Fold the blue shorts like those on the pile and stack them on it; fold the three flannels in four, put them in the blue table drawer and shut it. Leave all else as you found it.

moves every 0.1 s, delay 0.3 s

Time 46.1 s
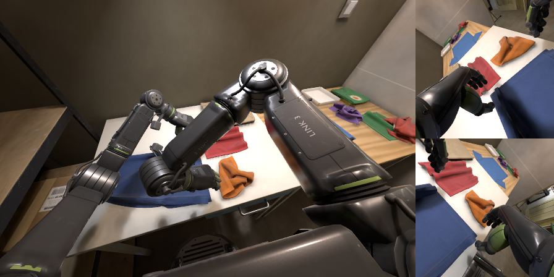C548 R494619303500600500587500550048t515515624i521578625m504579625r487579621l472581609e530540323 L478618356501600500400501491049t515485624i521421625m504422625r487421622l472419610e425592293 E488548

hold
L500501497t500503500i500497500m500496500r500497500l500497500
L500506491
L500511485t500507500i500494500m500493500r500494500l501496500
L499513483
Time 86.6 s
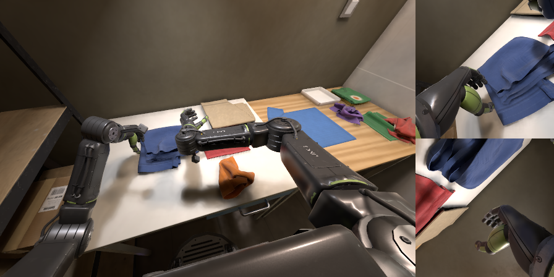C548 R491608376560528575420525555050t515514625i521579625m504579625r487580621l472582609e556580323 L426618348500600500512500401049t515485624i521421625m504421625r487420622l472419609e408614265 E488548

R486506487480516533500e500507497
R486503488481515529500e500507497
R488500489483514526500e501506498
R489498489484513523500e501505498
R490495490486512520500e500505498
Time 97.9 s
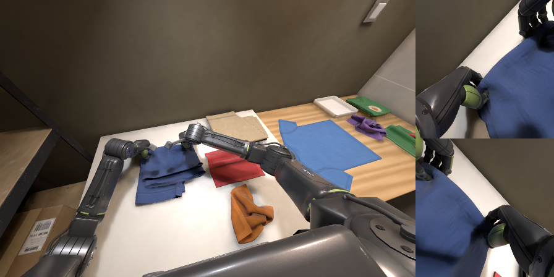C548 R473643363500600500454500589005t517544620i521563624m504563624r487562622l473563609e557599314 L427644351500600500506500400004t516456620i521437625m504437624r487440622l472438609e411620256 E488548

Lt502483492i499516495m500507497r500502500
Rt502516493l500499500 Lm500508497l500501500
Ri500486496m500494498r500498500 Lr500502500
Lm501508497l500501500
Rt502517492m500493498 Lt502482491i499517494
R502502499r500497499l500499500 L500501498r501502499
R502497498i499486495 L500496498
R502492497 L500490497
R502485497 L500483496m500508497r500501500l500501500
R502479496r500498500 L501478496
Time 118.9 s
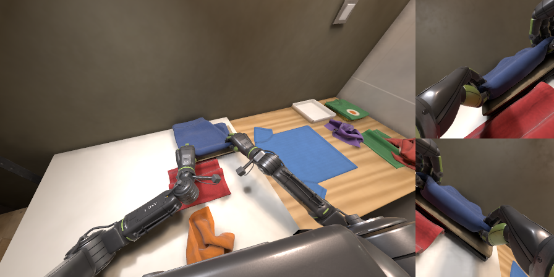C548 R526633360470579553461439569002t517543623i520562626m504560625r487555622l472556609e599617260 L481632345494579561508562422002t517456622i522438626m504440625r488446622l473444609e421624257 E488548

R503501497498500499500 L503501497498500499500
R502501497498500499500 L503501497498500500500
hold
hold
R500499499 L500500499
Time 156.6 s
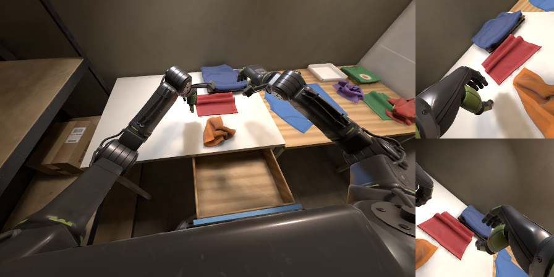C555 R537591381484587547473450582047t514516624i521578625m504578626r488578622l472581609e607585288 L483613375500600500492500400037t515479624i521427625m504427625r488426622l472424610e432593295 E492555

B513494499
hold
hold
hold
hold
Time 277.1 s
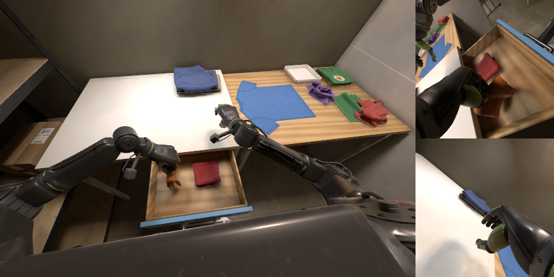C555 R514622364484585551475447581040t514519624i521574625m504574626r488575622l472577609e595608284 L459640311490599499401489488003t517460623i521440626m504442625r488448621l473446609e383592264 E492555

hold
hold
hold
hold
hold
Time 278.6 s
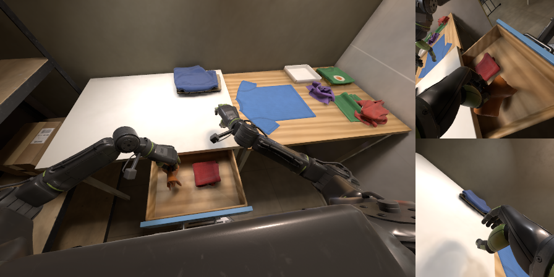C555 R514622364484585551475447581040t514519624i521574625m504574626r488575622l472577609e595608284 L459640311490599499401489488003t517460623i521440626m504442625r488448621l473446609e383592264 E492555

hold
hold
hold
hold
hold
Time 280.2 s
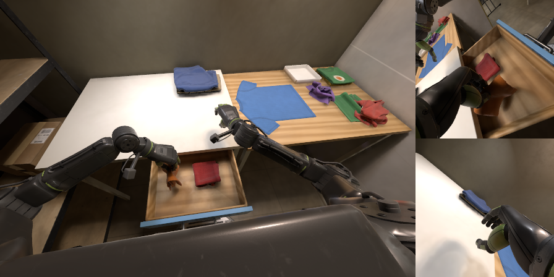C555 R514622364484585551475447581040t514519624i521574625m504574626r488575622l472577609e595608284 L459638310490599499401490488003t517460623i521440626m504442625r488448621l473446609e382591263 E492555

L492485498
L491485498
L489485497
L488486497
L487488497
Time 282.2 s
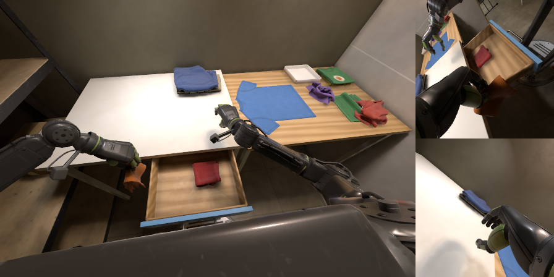C555 R514622364485585551475447581040t514519624i521574625m504574626r488575622l472577609e595608284 L425626306487599498402487488003t517460623i521440626m504442625r488448621l473446609e368572244 E492555

L509509500500500504500
L509508500500500503500
L508506500500500502500
L504503499
L502500499
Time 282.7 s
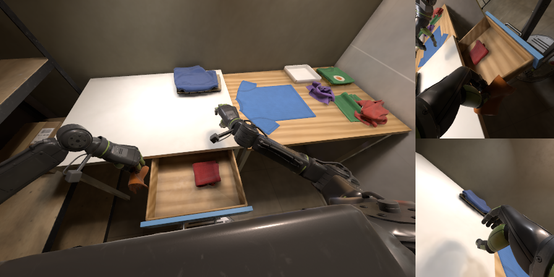C555 R514622364485585551475447581040t514519624i521574625m504574626r488575622l472577609e595608284 L427633306480598498403480488003t517460623i521440626m504443625r488448621l473446609e370577247 E492555

Li499519493
hold
Ll500501500
Lr500501500
hold
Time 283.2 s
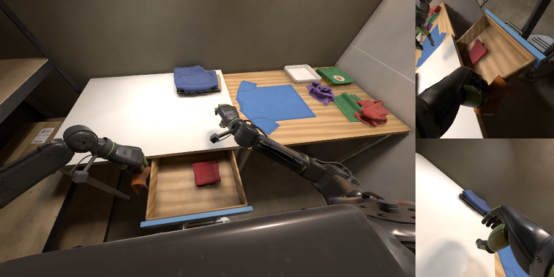C555 R514622364485585551475447581040t514519624i521574625m504574626r488575622l472577609e595608284 L428634306479598498403479487003t517460623i522441626m504443625r488448621l473446609e370578247 E492555

hold
L503500500500500501500
L505501500
L507501500500500501500
L509502500500500502500e503502508
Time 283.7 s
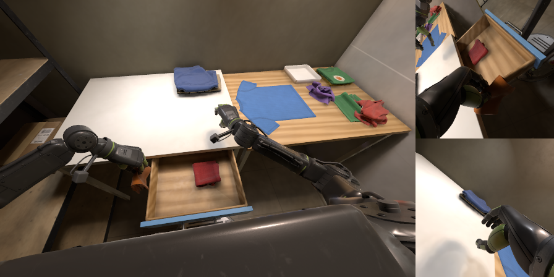C555 R514622364485585551475447581040t514519624i521574625m504574626r488575622l472577609e595608284 L428634306479598498403479487003t517460623i523441626m504443625r488449621l472447609e370578247 E492555

L510503501
L511503501500500502500m500509496
L511504501500500502500
L513504501500501502500t502473487
L513505500499500503500
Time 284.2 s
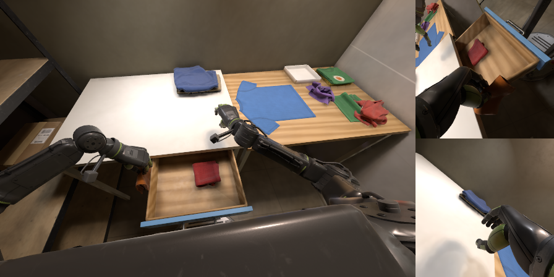C555 R514622364485585551475447581040t514519624i521574625m504574626r488575622l472577609e595608284 L432636307477597497404477487003t517460623i523441626m504443625r488449621l472447609e372579251 E492555

L514506501500500503500
L515507501500500502500
L515507501500500503500
L515508501500500503500
L516509501500500503500
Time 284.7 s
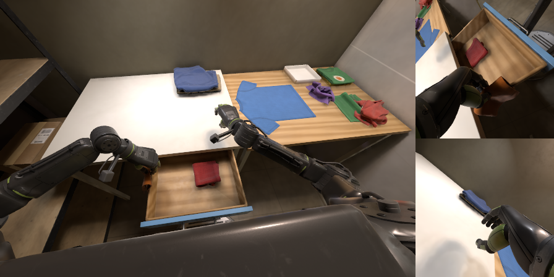C555 R514622364485585551475447581040t514519624i521574625m504574626r488575622l472577609e595608284 L439640307472596497405472488003t517460623i523441626m504443625r488449621l472447609e376584256 E492555

L516510501500500503500
L515510501500500503500
L515511501499500503500
L514512501
L513514501500500502500
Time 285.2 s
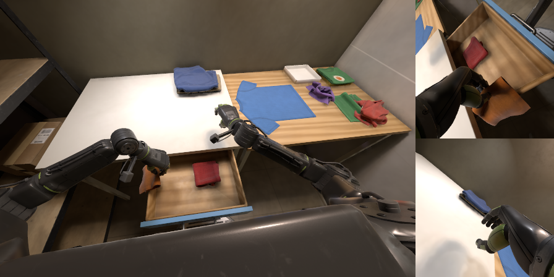C555 R514622364485585551475447581040t514519624i521574625m504574626r488575622l472577609e595608284 L447646308467594496407466488003t517460623i523441626m503443625r488449621l472447609e383592264 E492555

L513514501
L513514501500500501500
L512514501500500501500
L511514500
L511514500
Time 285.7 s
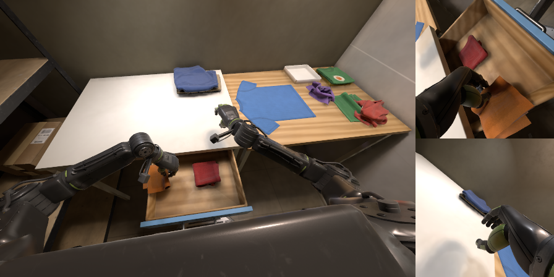C555 R514622364484585551475447581040t514519624i521574625m504574626r488575622l472577609e595608284 L454653309464593495408463488003t517460623i523441626m503443625r488449621l472447609e388596268 E492555

L511513501
L511512501
L511511500
L510510500
L511508501
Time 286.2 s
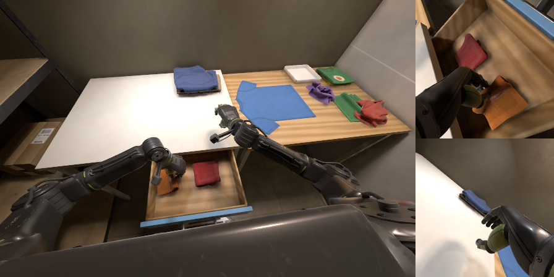C555 R514622364484585551475447581040t514519624i521574625m504574626r488575622l472577609e595608284 L460661310463593495408463489003t517461623i523442626m503443625r488449621l472447609e394601270 E492555

L511506501
L511505500
L510505500
L509504500
L508503501
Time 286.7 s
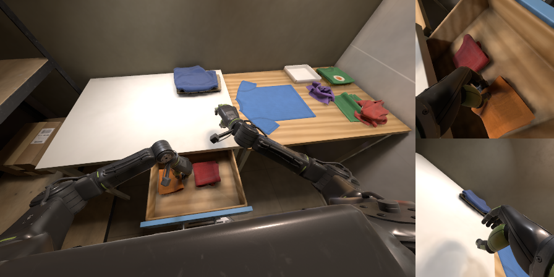C555 R514622364484585551475447581040t514519624i521574625m504574626r488575622l472577609e595608284 L466666311463593495408463489003t517460623i523442626m503443625r488449621l472447609e399605272 E492555

L507502501
L506501500
L504500499
L502500499
hold
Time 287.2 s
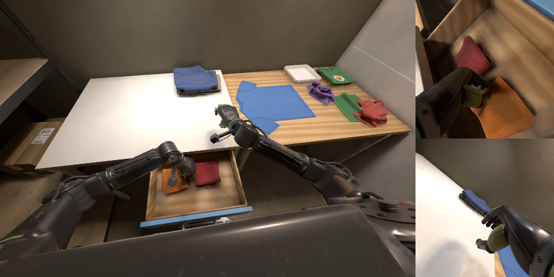C555 R514622364484585551475447581040t514519624i521574625m504574626r488575622l472577609e595608284 L470668311463593495408463488003t517460623i523441626m503443625r488449621l472447609e404607273 E492555

hold
L500499500
L501498500t501478491i497515494m501507497r500499500l500499501
Lt499492497i498507497m501502499r499494500l500494501
L501498499t498505500i499498499m500496500r500490500l500493500
L501498499t498510501i499495499m500493500r500490500l500491500
L502498500i499497499
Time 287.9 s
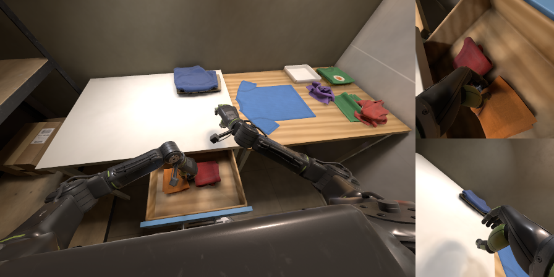C555 R514622364484585551475447581040t514519624i521574625m504574626r488575622l472577609e595608284 L472668312463593495408463489003t517461624i522441626m504443625r488448621l472446609e405607274 E492555

L501498500t499510501i500494500m500494500r500494500l500493500
L501498499i500495500m500495500r500494500l500493500
L501497499t500504500l500494500
L501497499t501503500i500496500m500496500r500495500l500495500
L501497499r500497500
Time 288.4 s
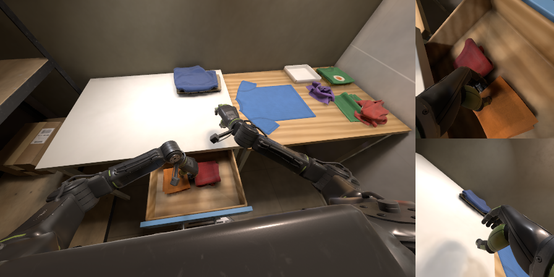C555 R514622364484585551475447581040t514519624i521574625m504574626r488575622l472577609e595608284 L472668312463593495408463489021t515471625i521436625m504435625r488436621l472435610e405607274 E492555

L501497500t500503500i500496500m500496500r500496500l500496500
L501497500
hold
L501498499
hold
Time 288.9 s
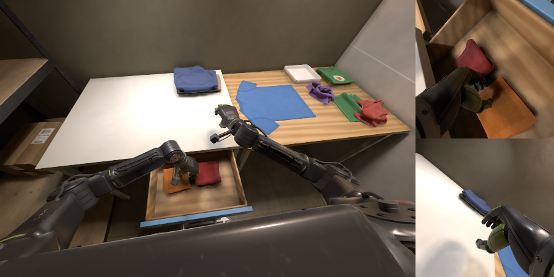C555 R514622364484585551475447581040t514519624i521574625m504574626r488575622l472577609e595608284 L473667312463593495408463489034t515477625i521428625m504428625r488428621l472427610e405607275 E492555

L500499499
hold
Lt500501500l500499500
L500495499501500499500
L501491499501500497500t500502500i500499500m500499500r500499500l500498500
L502487500500500496500
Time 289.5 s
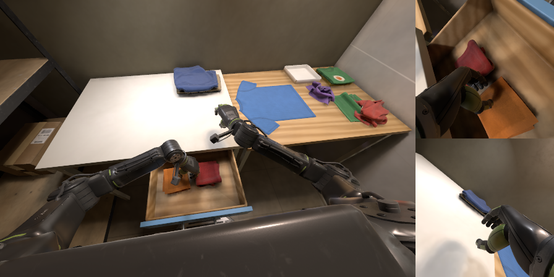C555 R514622364484585551475447581040t514519624i521574625m504574626r488575622l472577609e595608284 L473666312463593495408463489035t515478625i521428625m504428625r488427621l472426609e406607275 E492555

L502485500500500495500t500502500i500498500m500498500r500498500
L501482500501499494500i500499500
L500479499502499493500i500499500l500499500
L498478498502498493500
L497477499501497493500r500499500
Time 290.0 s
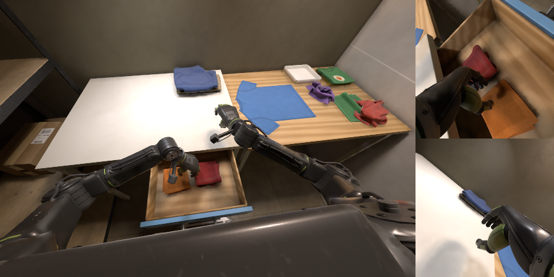C555 R514622364484585551475447581040t514519624i521574625m504574626r488575622l472577609e595608284 L475659312471596496405471488040t515481625i521426625m504426625r488425621l472424610e402605274 E492555

L497476499501496493500
L496474499502496492500t500501500i500499500m500499500l500499500
L495474498502496492500
L494475498502496492500
L493476498501497492500
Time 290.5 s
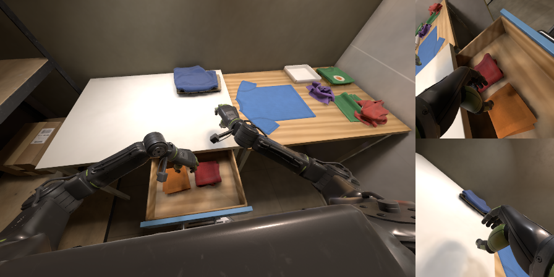C555 R514622364484585551475447581040t514519624i521574625m504574626r488575622l472577609e595608284 L474648312483599498403483482040t515481625i521425625m504425625r488424621l472423610e397603271 E492555

L492476498501497493500t500501500r500499500
L492478499502497494500
L491480498501497494500
L491482498501497494500
L492484498501497495500i500499500m500499500l500499500
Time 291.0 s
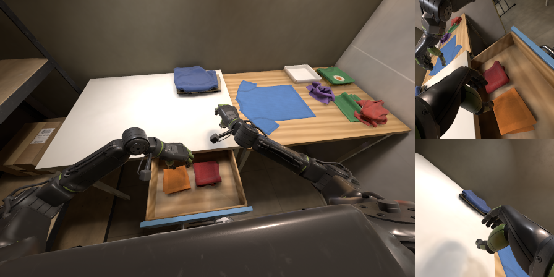C555 R514622364484585551475447581040t514519624i521574625m504574626r488575622l472577609e595608284 L471634311499600501403499475042t515482625i521425625m504424625r487424621l472422610e388598264 E492555

L494487498501498496500
L495490498501499497500
L497494499
hold
hold
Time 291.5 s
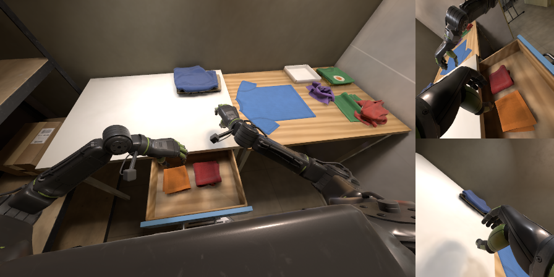C555 R514622364484585551475447581040t514519624i521574625m504574626r488575622l472577609e595608284 L467626311507600503405508471043t514482625i521424625m504424625r487423621l472421610e383594260 E492555

hold
hold
B501497500
B501491500
B502484500
B503477500
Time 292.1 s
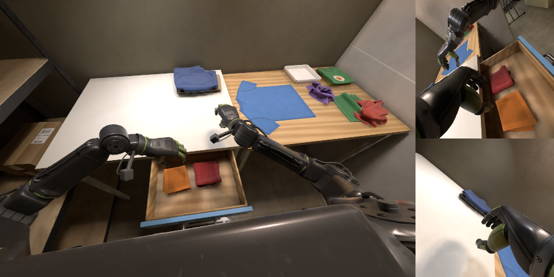C555 R514622364485585551475447581040t514519624i521574625m504574626r488575622l472577609e595608284 L467625311508600503405509471044t514482625i521424625m504423625r487423621l472421610e382594259 E492555

B504471500
B504465500
B505460500
B506455500
B506450501
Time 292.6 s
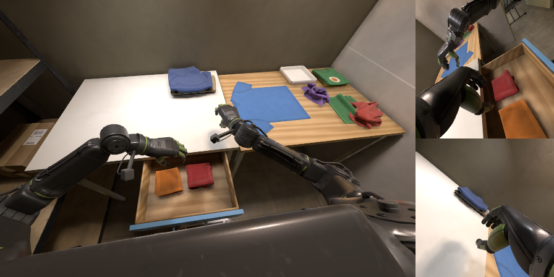C555 R515622364485585551475447581040t514519624i521574625m504574626r488575622l472577609e596608284 L467626311508600503405509471044t514482625i521424625m504423625r487423621l472421610e383594260 E492555

B506446501
B507442500
B508439500
B508436500
B508435500
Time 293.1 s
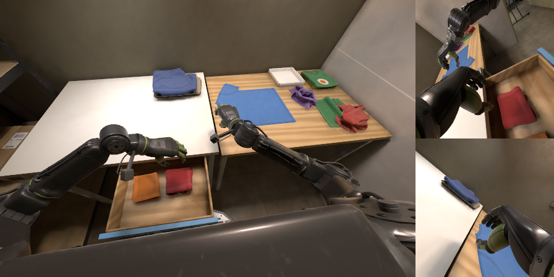C555 R514622364485585551475447581040t514519624i521574625m504574626r488575622l472577609e595608284 L467625311508600503405509471044t514482625i521424625m504423625r487423621l472421610e382594260 E492555

B509434500
B509433501
B508432501
B508432500
B508434500
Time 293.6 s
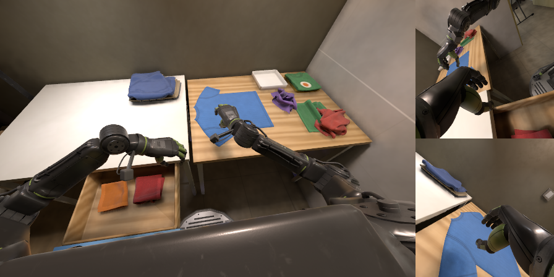C555 R514622364484585551475447581040t514519624i521574625m504574626r488575622l472577609e591608283 L467625311508600503405509471044t514482625i521424625m504423625r487423621l472421610e378594258 E492555

B508436500
B508438500
B508442500
B507445501
B506449501
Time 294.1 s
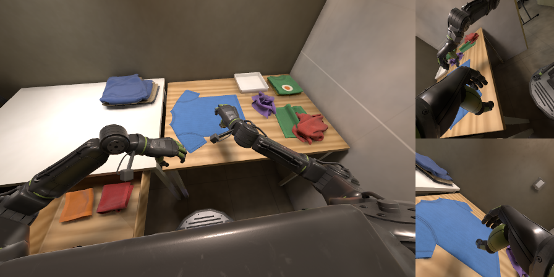C555 R514622364484585551475447581040t514519624i521574625m504574626r488575622l472577609e591608283 L466625311508600503405508471044t514482625i521424625m504423625r487423621l472421610e378594258 E492555

B506454500
B505459500
B504464500
B504470500
B503476500
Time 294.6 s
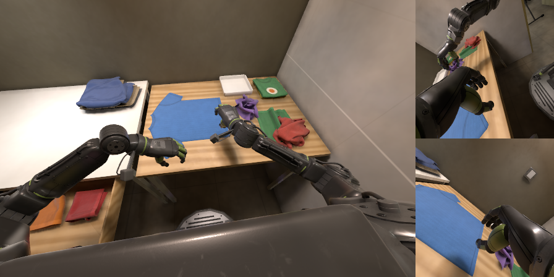C555 R514622364484585551475447581040t514519624i521574625m504574626r488575622l472577609e592608283 L466625311508600503405508471044t514482625i521424625m504423625r487423621l472421610e379594259 E492555

B502483500
B501489500
hold
hold
hold
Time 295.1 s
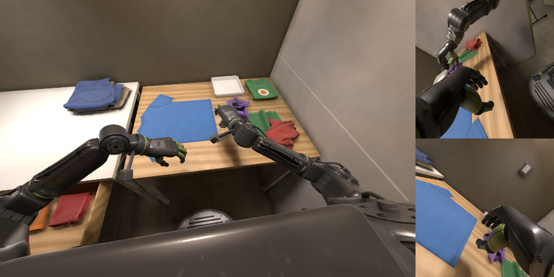C555 R514622364484585551475447581040t514519624i521574625m504574626r488575622l472577609e593608283 L466625311508600503405508471044t514482625i521424625m504423625r487423621l472421610e380594259 E492555

hold
hold
hold
R505499503
R510498507499501500500
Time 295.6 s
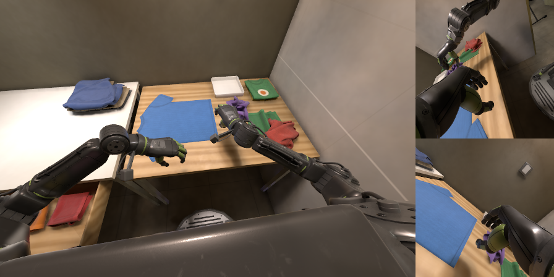C555 R514622364484585551475447581040t514519624i521574625m504574626r488575622l472577609e595608284 L467626311508600503405509471044t514482625i521424625m504423625r487423621l472421610e382594259 E492555

R515498511498501500500
R517497513498501499500
R520497516498502499500
R523498518498502499500
R525498519497502499500
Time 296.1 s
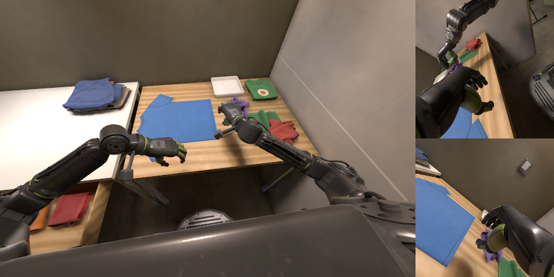C555 R519622368485586549476449582040t514519624i521574625m504574626r488575622l472577609e597606284 L467625311508600503405509471044t514482625i521424625m504423625r487423621l472421610e382594259 E492555

R527498521497502499500
R528499522497502499500
R529499522497503499500
R529499523497503499500e507485507
R529500523497503500500e506485507
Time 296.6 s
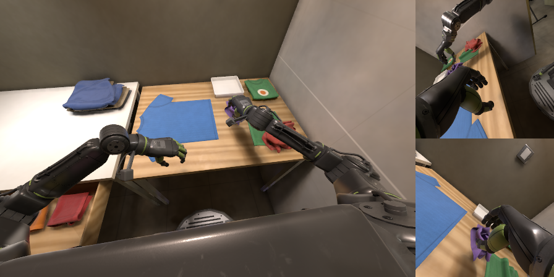C555 R533621379489589545478453586040t514519624i521574625m504574626r488575622l472577609e602599287 L467625311508600503405508471044t514482625i521424625m504423625r487423621l472421610e382594259 E492555

R529500522498504500500
R527501521498504499500
R525502519498504499500
R523502517498503500500
R521502515498503500500
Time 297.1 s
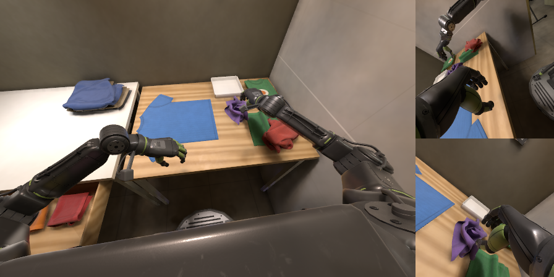C555 R550622392493591540484459590040t514519624i521574625m504574626r488575622l472577609e605591291 L467626311508600503405508471044t514482625i521424625m504423625r487423621l472421610e382594259 E492555

R518502514499503499500
R514502511499502499500
R510501508
R505499504500501500500
R502499500
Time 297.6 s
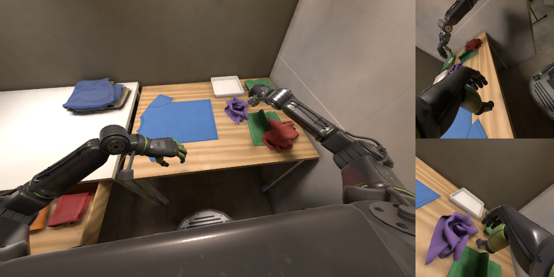C555 R561624400495593537488462592040t514519624i521574625m504574626r488575622l472577609e604589293 L467626311508600503405508471044t514482625i521424625m504423625r487423621l472421610e382594259 E492555

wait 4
R499499499
hold
R499498499
hold
hold
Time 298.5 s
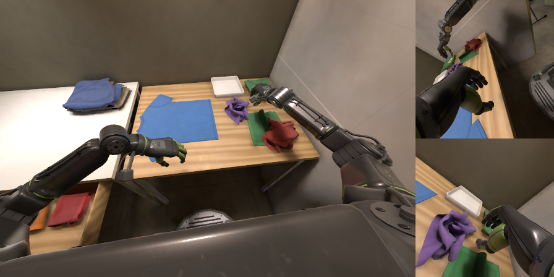C555 R563625402496593537489463592040t514519624i521574625m504574626r488575622l472577609e604589294 L467626311508600503405508471044t514482625i521424625m504423625r487423621l472421610e382594259 E492555

hold
R498501500
R496504501
R494507502
R494508503
R494510504
R493511504
R493513503
